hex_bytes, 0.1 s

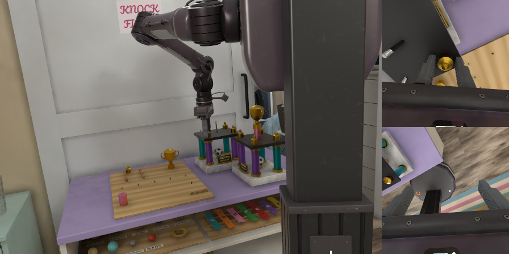R 494 124 1095, 0 100 0, 99 0 -12, 110. L 42 290 1232, 0 100 0, -29 0 -96, 33. Base. Camera 459, -2 21 98, 100 9 0

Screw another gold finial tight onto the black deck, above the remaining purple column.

8008008008008008000008067FB7FE7FD7FF578B35800800800
